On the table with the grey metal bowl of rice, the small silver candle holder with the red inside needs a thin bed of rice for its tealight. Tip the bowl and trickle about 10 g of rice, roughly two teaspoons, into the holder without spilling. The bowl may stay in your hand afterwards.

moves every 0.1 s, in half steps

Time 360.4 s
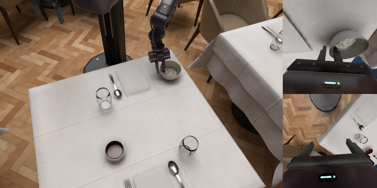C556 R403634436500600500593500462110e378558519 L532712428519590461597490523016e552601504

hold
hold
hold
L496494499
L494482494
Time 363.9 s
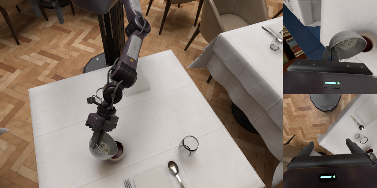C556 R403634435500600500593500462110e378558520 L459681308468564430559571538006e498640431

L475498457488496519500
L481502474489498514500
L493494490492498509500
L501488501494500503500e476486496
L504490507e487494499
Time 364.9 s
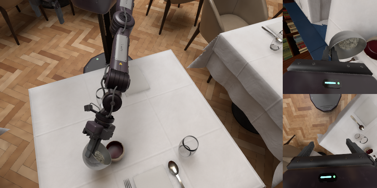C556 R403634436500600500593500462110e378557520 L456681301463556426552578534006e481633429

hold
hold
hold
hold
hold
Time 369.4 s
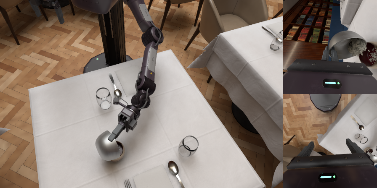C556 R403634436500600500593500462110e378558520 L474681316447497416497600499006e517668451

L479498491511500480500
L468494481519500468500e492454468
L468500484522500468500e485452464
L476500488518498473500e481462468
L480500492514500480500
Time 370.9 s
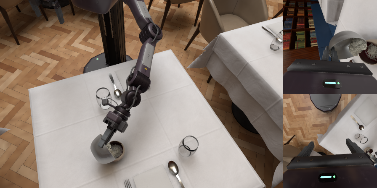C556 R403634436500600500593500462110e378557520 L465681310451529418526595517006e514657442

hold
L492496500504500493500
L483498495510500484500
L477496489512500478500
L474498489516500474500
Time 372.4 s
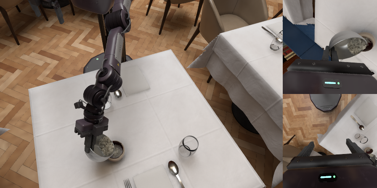C556 R403634436500600500593500462110e378558520 L455682306484575436566556550006e477630429

L508508538518486476500e483510503
L509510542519484477500e484514499
L511512546521484478500e484518502
L517512549521484478500e484512502
L521512553519482480500e490512502
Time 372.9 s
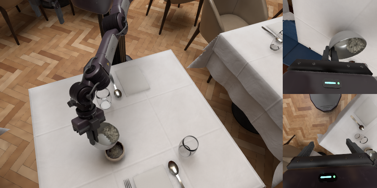C556 R403634436500600500593500462110e378558520 L458686316510587452567530568006e474634429

L523512557519480480500e492518503
L527512559521480481500e493526504
L525512560521482484500
L524514556518484487500
L522510546515486490500
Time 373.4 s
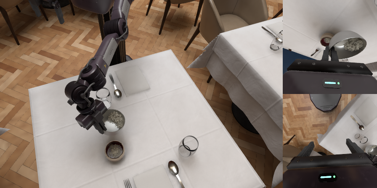C556 R403634436500600500593500462110e378558520 L465690330533591474556504583006e474641430

L518506536513490493500
L511502527507494496500
hold
hold
L499496507501500499500
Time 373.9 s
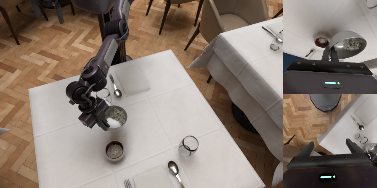C556 R403634436500600500593500462110e378558520 L467692334536591479553498585006e475642430

hold
hold
hold
hold
hold
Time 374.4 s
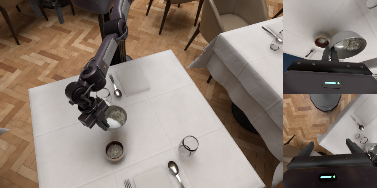C556 R403634436500600500593500462110e378558520 L467692334536591480553498585006e474641430

L500496508
hold
hold
hold
hold
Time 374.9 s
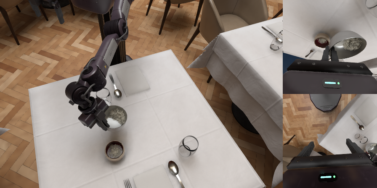C556 R403634436500600500593500462110e378558520 L467692334536591480553498585006e474641430

hold
hold
hold
hold
hold
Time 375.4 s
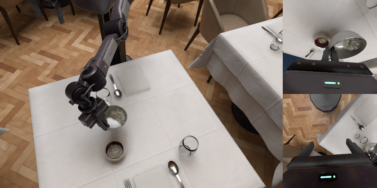C556 R403634436500600500593500462110e378558520 L467692334536591480553498585006e474641430

done
